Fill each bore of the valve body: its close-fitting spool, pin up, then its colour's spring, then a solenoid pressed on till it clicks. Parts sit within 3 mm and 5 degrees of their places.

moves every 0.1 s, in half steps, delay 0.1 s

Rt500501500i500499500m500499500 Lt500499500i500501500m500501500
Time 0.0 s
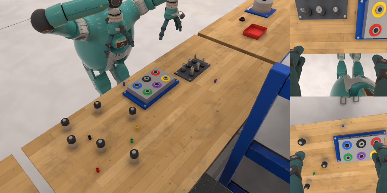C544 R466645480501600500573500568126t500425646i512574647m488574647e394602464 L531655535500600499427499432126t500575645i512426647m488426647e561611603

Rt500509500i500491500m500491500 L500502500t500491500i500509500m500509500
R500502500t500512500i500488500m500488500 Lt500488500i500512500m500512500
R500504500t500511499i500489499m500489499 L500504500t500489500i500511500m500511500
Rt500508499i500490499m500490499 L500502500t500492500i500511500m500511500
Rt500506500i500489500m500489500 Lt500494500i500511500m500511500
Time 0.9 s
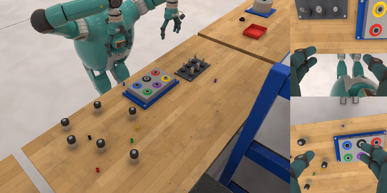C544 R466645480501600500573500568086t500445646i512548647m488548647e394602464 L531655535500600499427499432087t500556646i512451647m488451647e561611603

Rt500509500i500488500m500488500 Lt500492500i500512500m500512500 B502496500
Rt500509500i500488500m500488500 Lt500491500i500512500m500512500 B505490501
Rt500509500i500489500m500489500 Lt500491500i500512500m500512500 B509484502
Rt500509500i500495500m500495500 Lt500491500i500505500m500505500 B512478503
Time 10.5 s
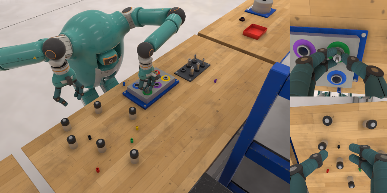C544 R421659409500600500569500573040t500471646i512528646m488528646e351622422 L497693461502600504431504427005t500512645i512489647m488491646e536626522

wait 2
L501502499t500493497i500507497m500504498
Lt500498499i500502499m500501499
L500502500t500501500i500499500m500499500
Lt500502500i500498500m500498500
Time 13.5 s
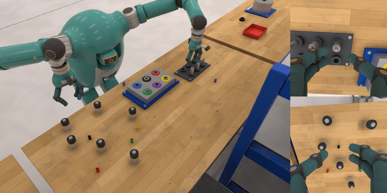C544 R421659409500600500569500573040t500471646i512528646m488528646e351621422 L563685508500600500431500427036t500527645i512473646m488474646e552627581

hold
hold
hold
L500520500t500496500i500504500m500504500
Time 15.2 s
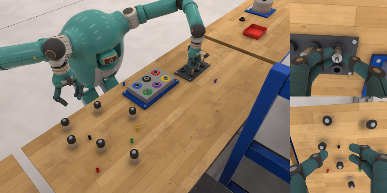C544 R421659409500600500569500573040t500471646i512528646m488528646e351621422 L563697508500600500431500427014t500515645i512483647m488484647e552630581

Lt500501500i500499500m500505500
Li500499500m500505500
Lt500495498i500504499m500502499
Lt500490497i500508498m500504498
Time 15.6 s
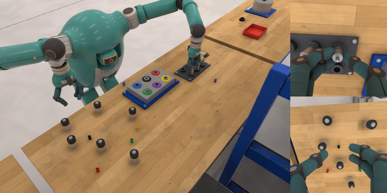C544 R421659409500600500569500573040t500471646i512528646m488528646e351621422 L563697508500600500431500427013t500516645i512484647m488488647e552630582

Lt500492498i500505499m500501499
Lt500493498i500506498m500503499
L500496500t500492497i500508497m500504498
L500480500i500509497m500505498
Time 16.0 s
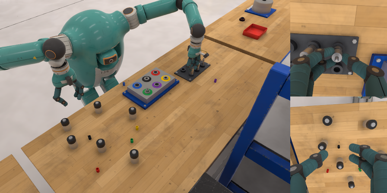C544 R421659409500600500569500573040t500471646i512528646m488528646e351621422 L563697508500600500431500427010t500513645i512484647m488488646e552630582

L496462496
L470450479
L441446462t500491496
L420456449t500490495i500510496m500506497
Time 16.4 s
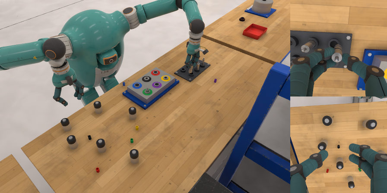C544 R421659409500600500569500573040t500471646i512528646m488528646e351621422 L558688505500600500431500427010t500513645i512484647m488488646e552628581

L410472442t500489495i500511496m500507497e499480446
L406482437t500489495i500512495e497480432
L406484437e494482429
L407486439
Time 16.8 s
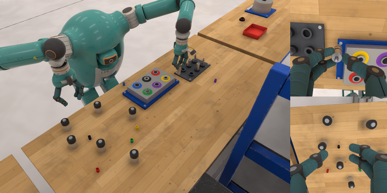C544 R421659409500600500569500573040t500471646i512528646m488528646e351621422 L539682493500600500431500427009t500513645i512485647m488489646e552624569

L405486438499500501500
L406486440
L412492443
L432502456
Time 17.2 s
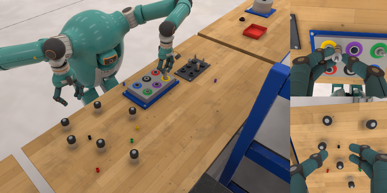C544 R421659409500600500569500573040t500471646i512528646m488528646e351621422 L518680480500600500431500427009t500513645i512485647m488489646e549621551

L454508471e484494460
L479506487
L493502496
hold
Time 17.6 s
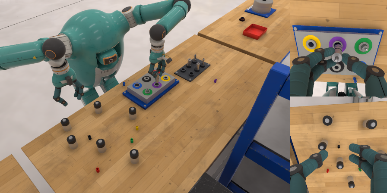C544 R421659409500600500569500573040t500471646i512528646m488528646e351621422 L510681475500600500431500427009t500513645i512485647m488489646e545620541

hold
L500510500503500494500
L500520500506500492500
L500518500
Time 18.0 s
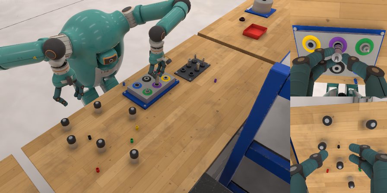C544 R421659409500600500569500573040t500471646i512528646m488528646e351621422 L510683475502600502431503427009t500513645i512485647m488489646e545620540

L500512500
L500512500
L500512500
L500508500
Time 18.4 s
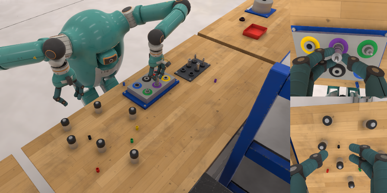C544 R421659409500600500569500573040t500471646i512528646m488528646e351621422 L510686475503600503432504427009t500513645i512485647m488489646e545622539

hold
hold
hold
L500508500
L500518500
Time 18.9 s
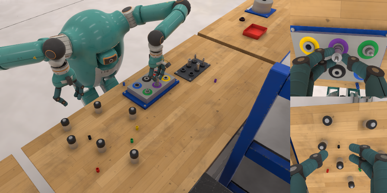C544 R421659409500600500569500573040t500471646i512528646m488528646e351621422 L510687475503600502432504427009t500513645i512485647m488489646e545622539

L500528500
L500530500
L500522500
L500512500
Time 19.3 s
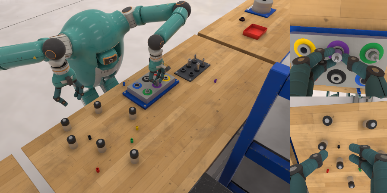C544 R421659409500600500569500573040t500471646i512528646m488528646e351621422 L510692475503600503432504427009t500513645i512485647m488489646e545625538

L500506500
hold
hold
hold
L500500500t500494498i500506498m500503499
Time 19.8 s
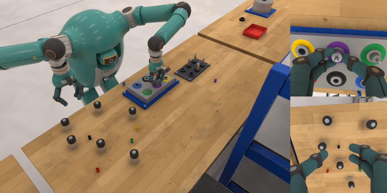C544 R421659409500600500569500573040t500471646i512528646m488528646e351621422 L510694475503600503432504427009t500513645i512485647m488489646e545626538

L500502500t500501500i500501500m500501500
Lt500502500i500499500m500498500
Lt500502500i500497500m500497500
Lt500503500i500496500m500496500
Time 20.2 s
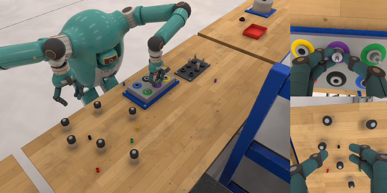C544 R421659409500600500569500573040t500471646i512528646m488528646e351621422 L510694475503600503432504427013t500515645i512483647m488488646e545626538

Lt500508500i500492500m500491500
Lt500510500i500492500m500487500
L500498500t500508500m500490501
L500482500
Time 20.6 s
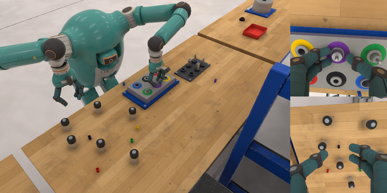C544 R421659409500600500569500573040t500471646i512528646m488528646e351621422 L510694475503600503432504427030t500524645i512476647m488477646e546626538

L504462504t500502500
L525450526
L548450551
L567466569500500503500e522482594
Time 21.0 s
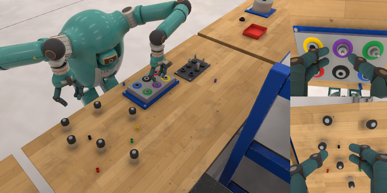C544 R421659409500600500569500573040t500471646i512528646m488528646e351621422 L513686478503600502432504427036t500527645i512474647m488474647e546623541

L575486578
L578498581
L578504584500500500500
L578506584499500501500
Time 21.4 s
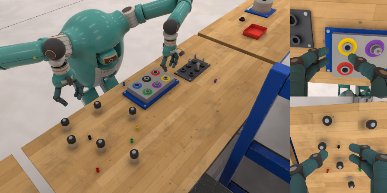C544 R421659409500600500569500573040t500471646i512528646m488528646e351621422 L530683495502600502431503427036t500527645i512474647m488474647e551622563

L578506584
L579506582
L578506581499500501500
L576506579
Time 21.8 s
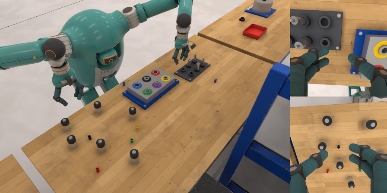C544 R421659409500600500569500573040t500471646i512528646m488528646e351621422 L547684513501600501431501427036t500527645i512474647m488474647e550625585

L572506575
L556504560
L539502542500500500500
L522500521
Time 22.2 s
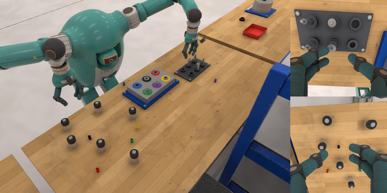C544 R421659409500600500569500573040t500471646i512528646m488528646e351621422 L560685527500600500431500427036t500527645i512474647m488474647e546626600

hold
hold
hold
L499520501t500495500i500506500m500506500
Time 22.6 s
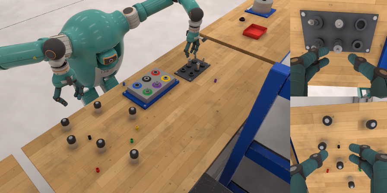C544 R421659409500600500569500573040t500471646i512528646m488528646e351621422 L562685529500600500431500427036t500527645i512474647m488474647e545626602

L500540503
L500548503501500501500t500499500i500501500m500501500
L500544500t500496499i500504499m500504499
L500532500t500499500i500501500m500501500
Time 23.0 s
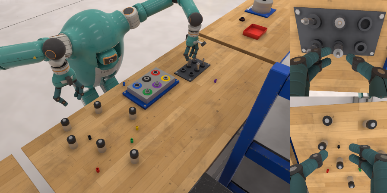C544 R421659409500600500569500573040t500471646i512528646m488528646e351621422 L562693529500600500431500427028t500523645i512478647m488478647e546628602

L500518500
L500508500
hold
hold
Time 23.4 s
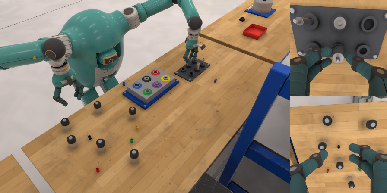C544 R421659409500600500569500573040t500471646i512528646m488528646e351621422 L562697529500600500431500427026t500522645i512479647m488479647e546629601

hold
Lt500496500i500506500m500506500
hold
Lt500495500i500506499m500506499
Lt500496500i500506499m500506499
Lt500501500i500501500m500505500
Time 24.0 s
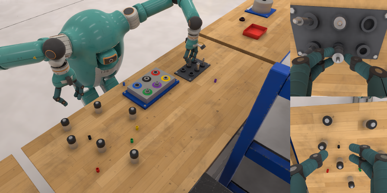C544 R421659409500600500569500573040t500471646i512528646m488528646e351621422 L562697529500600500431500427017t500518645i512484647m488485647e546629602

Lt500499500m500499500
Lt500494498i500504499m500502499
Lt500489496i500507497m500505497
Lt500488495i500509496m500508497
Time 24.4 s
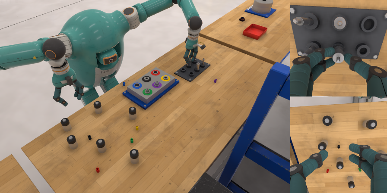C544 R421659409500600500569500573040t500471646i512528646m488528646e351621422 L562697529500600500431500427015t500518646i512485647m488486647e546629602

Li500510496m500508497
L499490499
L499472499
L486456488e497484494
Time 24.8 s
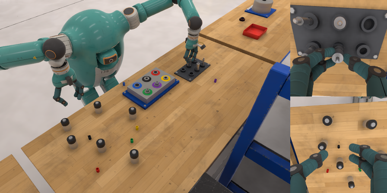C544 R421659409500600500569500573040t500471646i512528646m488528646e351621422 L562696529500600500431500427012t500516645i512485647m488488646e546629602

L459448470
L434454452t500488496i500511496m500508497
L419468442
L413480436
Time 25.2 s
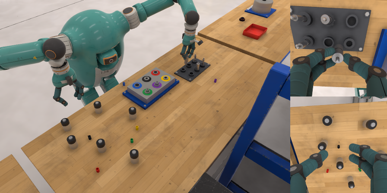C544 R421659409500600500569500573040t500471646i512528646m488528646e351621422 L554686523500600500431500427012t500516645i512485647m488488646e547626598

L412486437e515486431
L410490436e513482425
L410490436e510484420
L410490436e506486412
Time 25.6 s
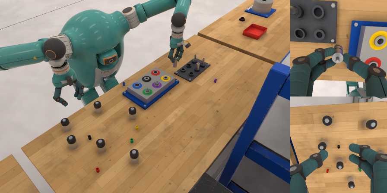C544 R421659409500600500569500573040t500471646i512528646m488528646e351621422 L535683510500600501431500427012t500515645i512485647m488488646e550623583

L412490434499500499500e499484405
L412490434e492484401
L410490436e487484403
L410490436e478482403
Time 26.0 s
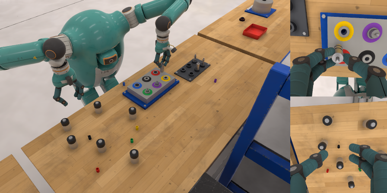C544 R421659409500600500569500573040t500471646i512528646m488528646e351621422 L516681496501600500431501427012t500515645i512485647m488488646e550620562

L410490436499500501500e468482401
L412492437e464488405
L413494439e458492408
L427500448e458492422
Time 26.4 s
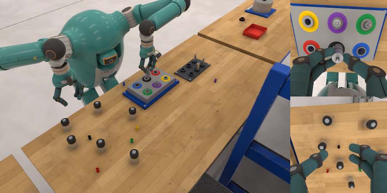C544 R421659409500600500569500573040t500471646i512528646m488528646e351621422 L496679483500600500431500427012t500515645i512485647m488488646e543616541

L448510461
L471510478
L488508492
L499500499
